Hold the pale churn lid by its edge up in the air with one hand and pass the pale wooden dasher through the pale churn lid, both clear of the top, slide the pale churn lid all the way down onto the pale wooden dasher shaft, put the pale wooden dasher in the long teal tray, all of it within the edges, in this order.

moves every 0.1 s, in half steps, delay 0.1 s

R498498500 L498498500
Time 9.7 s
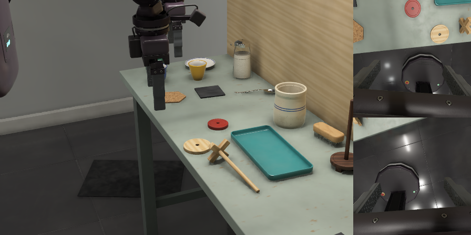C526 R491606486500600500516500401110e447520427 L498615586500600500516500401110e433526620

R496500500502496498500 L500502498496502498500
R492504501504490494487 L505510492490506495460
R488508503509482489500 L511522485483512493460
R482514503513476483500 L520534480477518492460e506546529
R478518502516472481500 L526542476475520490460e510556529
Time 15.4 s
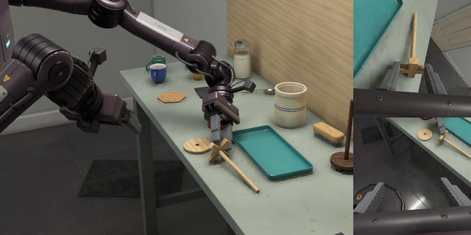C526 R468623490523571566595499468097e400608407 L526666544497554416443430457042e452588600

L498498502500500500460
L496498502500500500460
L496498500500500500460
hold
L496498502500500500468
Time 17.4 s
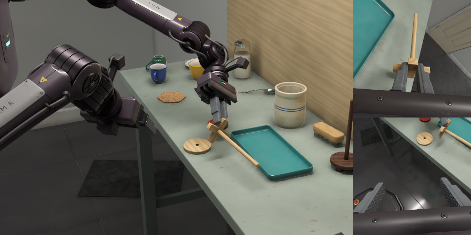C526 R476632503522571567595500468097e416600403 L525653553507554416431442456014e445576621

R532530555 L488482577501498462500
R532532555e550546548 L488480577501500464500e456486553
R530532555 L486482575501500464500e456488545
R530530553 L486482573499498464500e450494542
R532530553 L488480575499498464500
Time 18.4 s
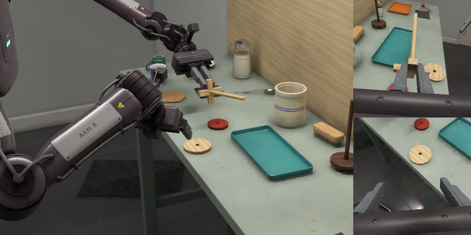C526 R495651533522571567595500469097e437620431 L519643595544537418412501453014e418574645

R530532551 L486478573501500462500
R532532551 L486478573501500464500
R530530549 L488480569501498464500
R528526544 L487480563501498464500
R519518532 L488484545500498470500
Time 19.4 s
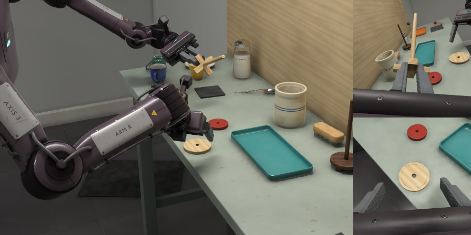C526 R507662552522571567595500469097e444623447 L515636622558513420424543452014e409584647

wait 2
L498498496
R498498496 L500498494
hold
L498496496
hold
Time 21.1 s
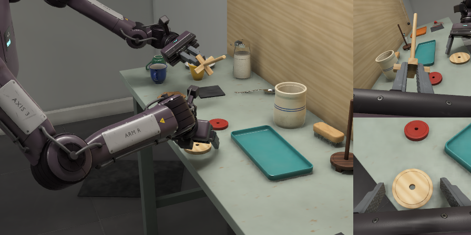C526 R511673561522571567595500469097e446624456 L516636621558513420424543452014e409584647

R500504502
hold
hold
R498498498500500500460
R498498498500500500460
R498498498500500500460
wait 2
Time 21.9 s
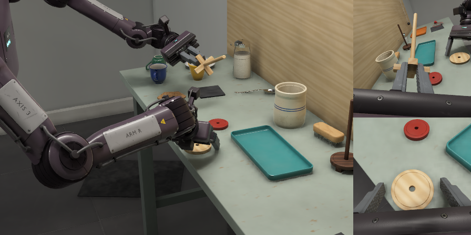C526 R511674562522571567595500469091e447624457 L516636621558513420424543452014e409584647

R498498498502500500460
R498498498502500500490
R498498498500500500490
R498498498500500500490
hold
hold
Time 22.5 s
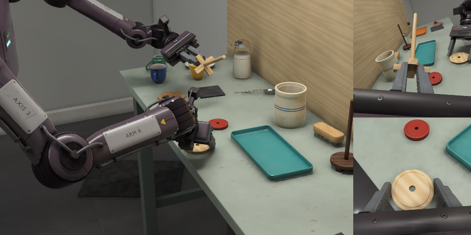C526 R511674562522571567595501469074e447624457 L516636621558513420424543452014e409584647

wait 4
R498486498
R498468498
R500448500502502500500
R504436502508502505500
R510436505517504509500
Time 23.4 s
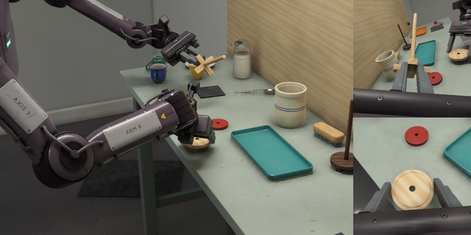C526 R511668562522571567595501468074e447623457 L516636621558513420424543452014e409584647

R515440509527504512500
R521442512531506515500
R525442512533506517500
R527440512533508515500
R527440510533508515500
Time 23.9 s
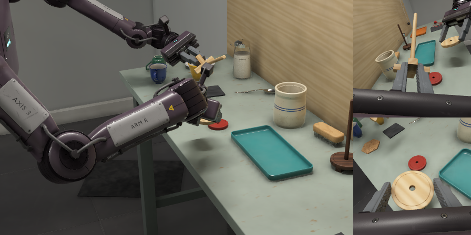C526 R518650565518553583591523466074e449623459 L516636621558513420424543452014e409584647

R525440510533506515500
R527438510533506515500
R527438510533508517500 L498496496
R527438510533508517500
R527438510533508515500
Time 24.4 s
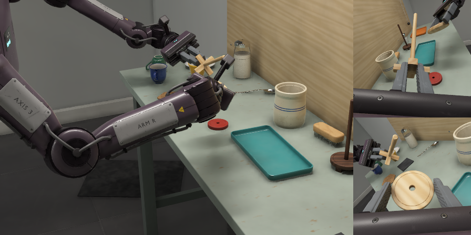C526 R525635568518530594585544470074e450622463 L516636621558513420424543452014e409584647

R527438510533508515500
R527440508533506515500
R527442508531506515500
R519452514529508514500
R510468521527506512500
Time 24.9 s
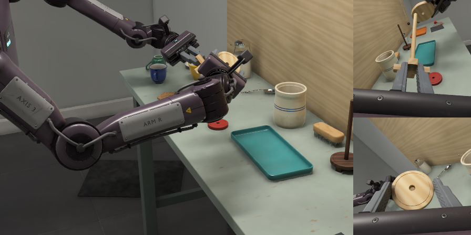C526 R534617572522501598574565482074e450622472 L516636621558513420424543452014e409584647

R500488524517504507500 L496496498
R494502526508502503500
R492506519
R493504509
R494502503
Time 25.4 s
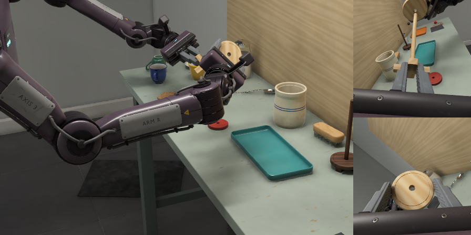C526 R534616578525491597570570488074e449622477 L515636621558513420424543452014e409583647

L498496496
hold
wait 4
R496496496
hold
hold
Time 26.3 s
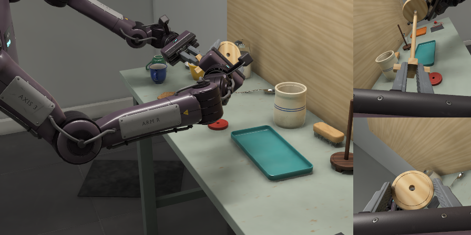C526 R533616579525492597570570488074e449622477 L516636621558513420424543452014e409583647

hold
R501496486502504500500 L503496484500500498500
R507494468504506498500 L509494469502500494500
R515490443508508497500 L519490445505500490500e523494494
R520488423510510497500 L526486428505498488500e527490492
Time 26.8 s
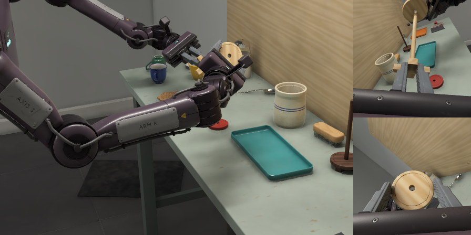C526 R535616575527489596571570487074e448624476 L517635617558512420425546452014e409583647

R523490414510512497500 L529484416505498488500
R523486412510512497500 L529486412505498488500
R521486413510512497500 L529486416505500488500
R521488419508510497500 L526488424505500490500
R515492439508508497500 L519490441503498492500
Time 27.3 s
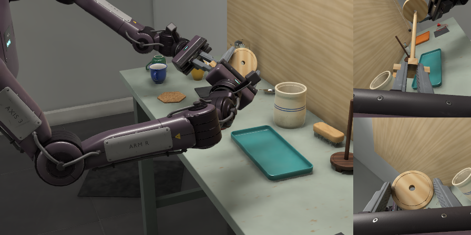C526 R542613549538480590571569486074e442628465 L527632592560509421431556454014e417581644

R509492461506506499500 L511492461503498492500
R504494480 L505496484
R498498494500502500500
L498498498
hold
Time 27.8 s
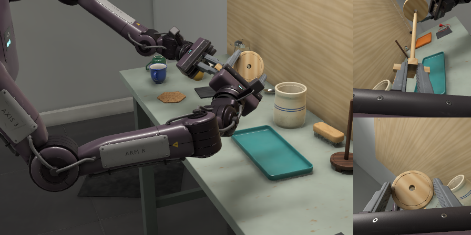C526 R543612544541477588571569485074e441628464 L529631588561508421434559454014e419581643

R498498498
R500500502
R500500506502500498500
R498502506
R498502506502498500500
R498502506
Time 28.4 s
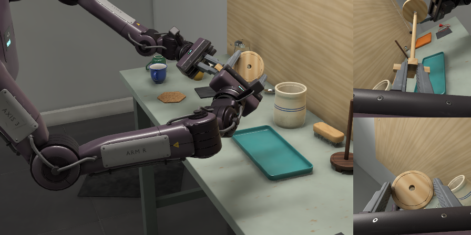C526 R544613546541476588571568486074e442628465 L529631587561508421434559454014e419581643

R498500504
R496500506
R493502507
R496502506
R496502506500500500500
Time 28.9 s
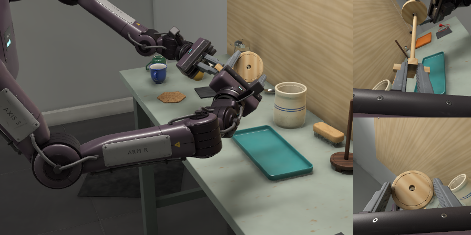C526 R543614548540476588571569486074e442628466 L528632588561508421434559454014e419581643

R496500504
hold
hold
R496498498
R497496494 L499494492
R497494492
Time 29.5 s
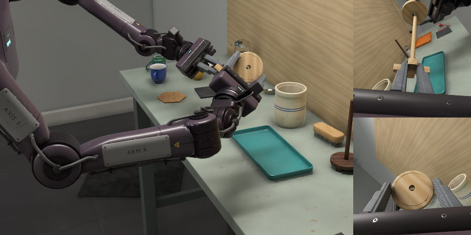C526 R543614547540476588571569486074e442628466 L528631588561508421434559454014e419581643

R499494490
R499496492
R496498496
hold
R496500500
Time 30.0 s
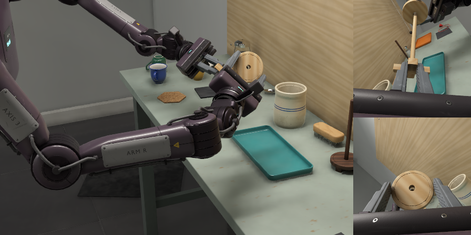C526 R543613546540476588571569486074e442628465 L528631587561508421434559454014e419581643

R496502504
R496502506
R496502506
R496502504
hold
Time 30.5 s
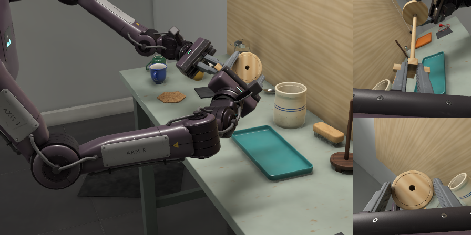C526 R543614548540476588571569486074e441628466 L528631588561508422434559454014e419581643

R498498498
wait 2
R496500504 L499496494
R495502510 L501492488
R493508517 L504488478
R490512525 L504486472500502500500e519492492
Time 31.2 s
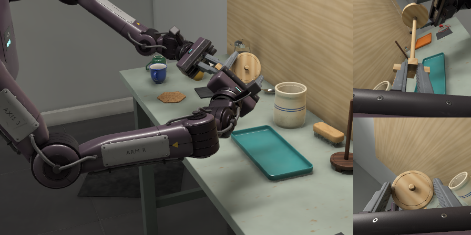C526 R542615550540476588571569486074e441628467 L529630586561508421434559454014e419581643

R487514531 L505484468
R487514533 L507482466
R489516533 L505484466
R487514533 L505482468
R487512533 L505482468
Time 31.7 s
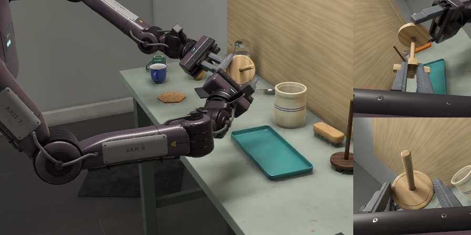C526 R540620559540476588571569487074e440629471 L531627578561508421433559454014e422579642

R490514529 L506484470
R492510523 L504486474
R493508515 L502490480
R493504509 L501492486
R496502506 L499494490
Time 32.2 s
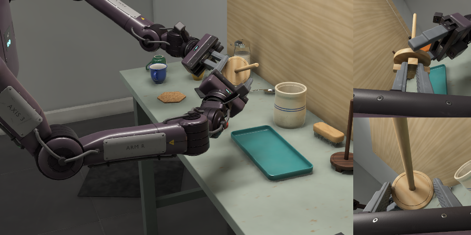C526 R538623567540476588571569486074e440629475 L533624571561508421433559454014e424578641

R496500504 L499496494
L498496496
hold
hold
R496500500500500500523
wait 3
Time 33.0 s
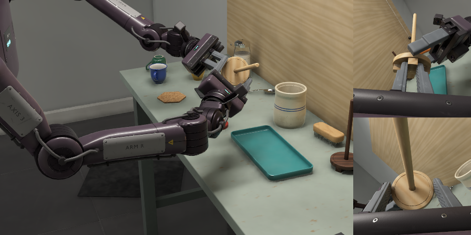C526 R538623567540476588571569486074e440629476 L533623571561508421433559455014e424577641

hold
hold
R495500490
R490502477
R480508454 L498500498
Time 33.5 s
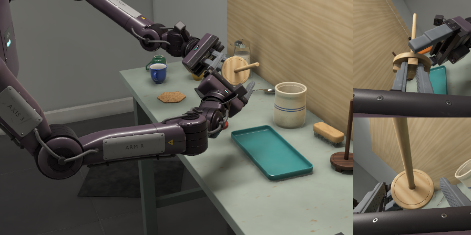C526 R537624567540476588571569486097e439629475 L533623571561508421433559454014e424577641

R468514429 L500502496502498500500
R457518412 L510518495510498503500
R452512406 L525544492520496506500
R453506410 L539568489526494506500
R458502422 L547586488527494508500e554514452
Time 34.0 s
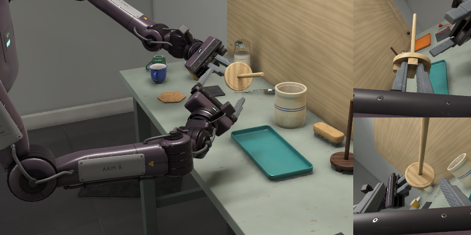C526 R528628548541476588571569486097e427635464 L536628570562515423433561458014e427577639

R468498445 L547590490529494508500e559516445
R482498472 L543580491529494508500e551514446
R493498489 L531562493525494508500e540510455
R496496498 L514542495520496506500e525502470
L502526496516498503500e518496479
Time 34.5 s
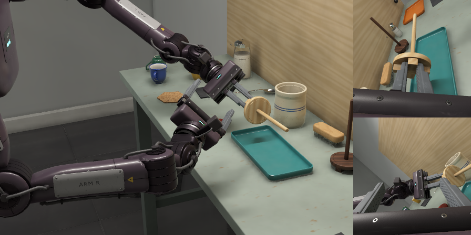C526 R521628536540476588571569486097e419637456 L548652567563540433429565472014e441580625

L498518498516500505500e513492485
L498516498514500505500e513494485
L498518498514500505500
L498518498514500505500
L500514498514500503500
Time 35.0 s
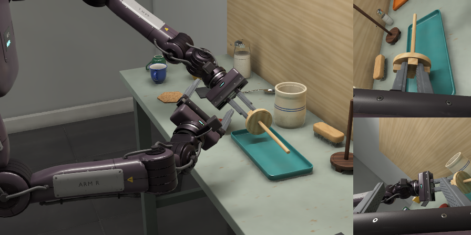C526 R521628536540476588571569486097e419637456 L549658567561551440426565481014e444578622

L498512498514500503500
L496510500512500505500
L496506500510500503500
L498502500
L498500500502500500500
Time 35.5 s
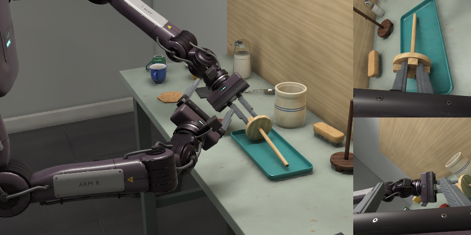C526 R521628536540476588571569486097e419637456 L549661567560559446424564487014e446576620

hold
hold
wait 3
R498500500
hold
R498498500
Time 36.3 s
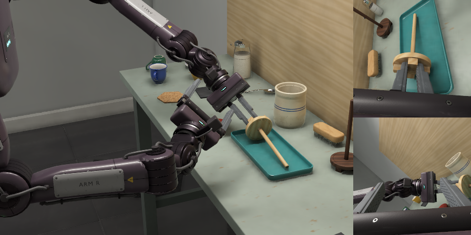C526 R521628536540476588571569486097e419637456 L549661567559560446424564488014e446575620

hold
hold
L498498500500500500525
R498498500
hold
L496498498
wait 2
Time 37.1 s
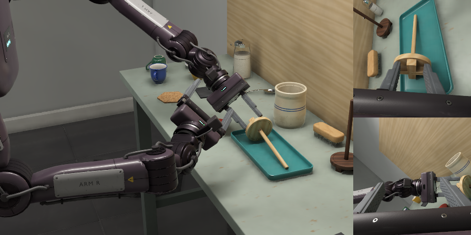C526 R521628536540476588571569486097e419637457 L549662567559560446424564488039e446575620

L496494502
L492486505
L485474513
L474458522
L468444527
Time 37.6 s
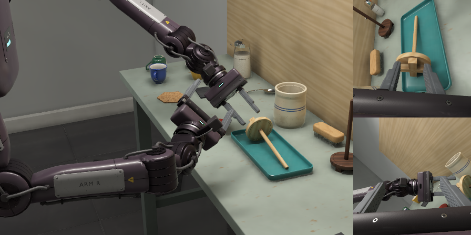C526 R521628536540476588571569486097e419637457 L547658569559560446424564488039e444573623

L465442529e462472545
L472450524e469484536
L481464514e482490521
L490480505e493492507
L496492502500500502500
